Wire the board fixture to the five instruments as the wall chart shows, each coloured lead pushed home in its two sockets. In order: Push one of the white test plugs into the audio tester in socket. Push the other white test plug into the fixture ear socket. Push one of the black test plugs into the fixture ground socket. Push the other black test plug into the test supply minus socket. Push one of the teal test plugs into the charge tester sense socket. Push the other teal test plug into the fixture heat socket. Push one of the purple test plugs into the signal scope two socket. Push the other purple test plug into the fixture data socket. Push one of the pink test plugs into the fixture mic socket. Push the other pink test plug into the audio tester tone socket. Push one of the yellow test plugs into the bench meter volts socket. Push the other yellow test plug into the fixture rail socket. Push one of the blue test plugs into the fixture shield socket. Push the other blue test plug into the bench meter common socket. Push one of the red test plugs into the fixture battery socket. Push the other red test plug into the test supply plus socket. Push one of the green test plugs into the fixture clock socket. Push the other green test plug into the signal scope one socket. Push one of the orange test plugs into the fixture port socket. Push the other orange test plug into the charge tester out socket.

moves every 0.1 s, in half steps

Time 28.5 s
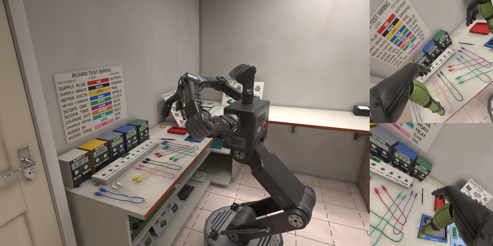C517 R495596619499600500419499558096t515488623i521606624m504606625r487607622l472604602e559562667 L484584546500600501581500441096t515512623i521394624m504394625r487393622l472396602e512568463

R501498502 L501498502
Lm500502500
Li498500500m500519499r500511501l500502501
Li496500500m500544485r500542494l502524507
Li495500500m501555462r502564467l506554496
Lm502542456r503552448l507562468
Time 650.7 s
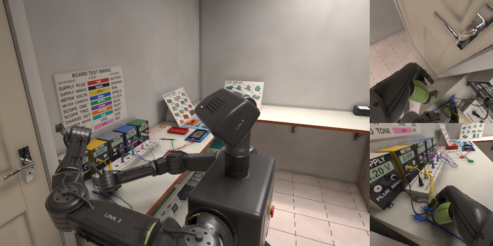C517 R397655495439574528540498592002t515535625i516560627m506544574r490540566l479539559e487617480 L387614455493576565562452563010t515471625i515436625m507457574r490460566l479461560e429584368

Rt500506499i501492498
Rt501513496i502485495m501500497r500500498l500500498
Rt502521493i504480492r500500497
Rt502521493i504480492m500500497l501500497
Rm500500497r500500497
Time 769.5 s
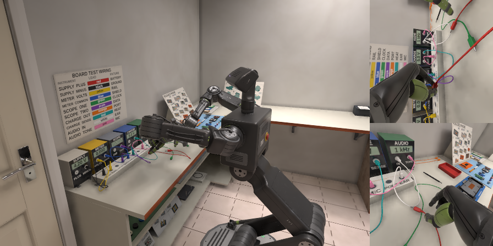C517 R480646601460591497490498599010t515529624i515565626m507543574r490540566l478540559e545572630 L447637555432572487527509404001t515465625i516444626m506455563r490458556l478459551e465571470

R503498500
R504498502
hold
hold
hold
R490502500
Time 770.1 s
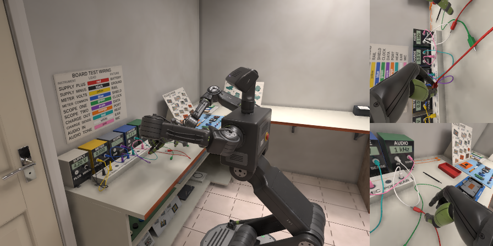C517 R480646601459591497490498599010t515529624i515565626m507543574r490540566l478540559e546572630 L448637555432572487527509404001t515465625i516444626m506455563r490458556l478459551e465571470

R477508499
R464516499502500499500
R458522496e473534483
R472524496e481536491
R492518499e493530500
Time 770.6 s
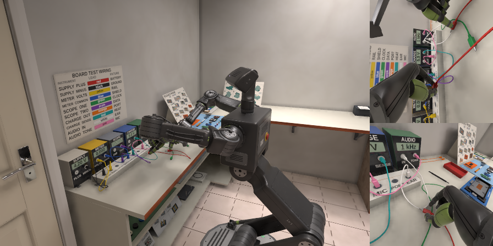C517 R471651601461592498490498599010t515529624i515565626m507543574r490540566l478540559e541578627 L447638555432572487527509404001t515465625i516444626m506455563r490458556l478459551e465571470

R501508502e500516503
Re500510503
R503498500
hold
hold
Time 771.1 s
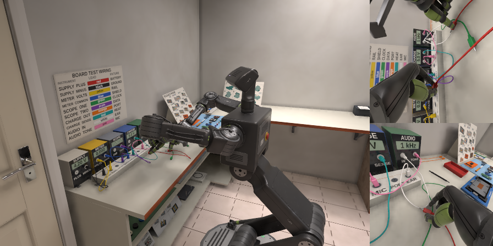C517 R471652601460592498490498599010t515529624i515565626m507543574r490540566l478540559e540581627 L447638555432572487527509404001t515465625i516444626m506455563r490458556l478459551e465571471

hold
hold
R502498499502504499500
R499502498501508494500
R499504496500508493500e490522493
R500506497
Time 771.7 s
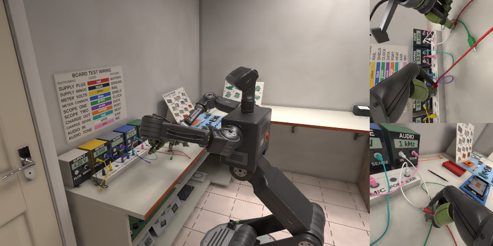C517 R471653600463593500494498600010t515529624i515565626m507543574r490540566l478540559e539583626 L447637554432572487527509404001t515465625i516444626m506455563r490458556l478459551e465571470

R503508500e500522503
R503506500e501524504
R503508500e502526506
R501506502e502520503
R503508500e500516503
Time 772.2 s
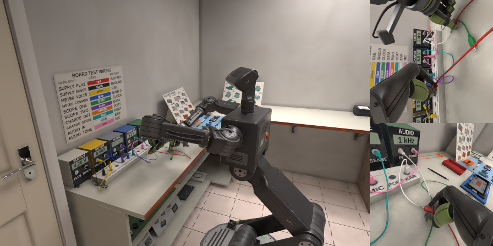C517 R471656601463593500495498600010t515529624i515565626m507543574r490540566l478540559e539589627 L447637555432572487527509404001t515465625i516444626m506455563r490458556l478459551e465572470

R503506498
R500498500
hold
Rt499500501
R503498500t499500501
